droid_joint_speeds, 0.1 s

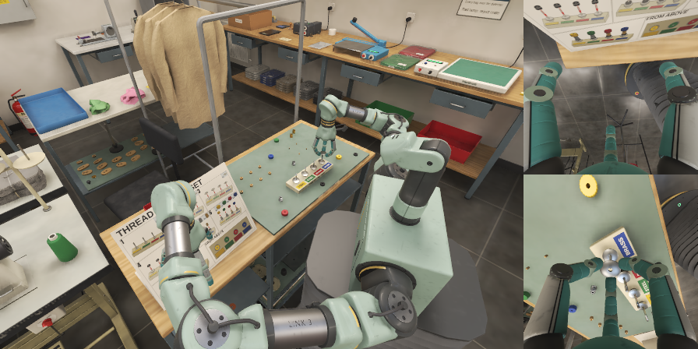R joints 116 97 -101 112 -136 134 51, 298 -539 901, 0 0 -100, -9 100 0, 26, tips 0 -22 146, 18 11 146, -17 10 146. L joints 114 37 -96 90 -113 121 -79, 516 213 1006, 0 0 -100, 0 -100 0, 142, tips 0 82 147, 71 -41 147, -71 -41 147. Torso joints 249. Base. Camera 181 517 1664, 29 -70 -66, -93 -36 -3

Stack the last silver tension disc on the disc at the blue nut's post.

[-0.01, 0.00, -0.01, -0.01, 0.01, -0.03, 0.01, 0.92, 0.000, 0.000, 0.000, 0.000, 0.000, 0.000, 0.000, 0.000, 0.000, 0.00, 0.00, 0.00, 0.00, 0.00, 0.00, 0.00, 0.00, 0.000, 0.000, 0.000, 0.000, 0.000, 0.000, 0.000, 0.000, 0.000, 0.000, 0.000, 0.000, 0.00]
